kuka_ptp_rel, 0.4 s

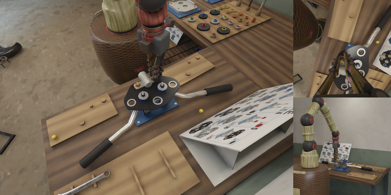R joints 2 -7 35 115 0 36 64, 431 -14 988, 0 0 -100, 91 41 0, 13. Torso joints 245. Camera 807 -197 1422, -54 20 -82, 43 90 -7

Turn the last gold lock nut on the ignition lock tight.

PTP_REL {A1 -0.03, A2 0.00, A3 -0.20, A4 -0.02, A5 0.04, A6 0.70, A7 0.64}
GRIP(32.2)
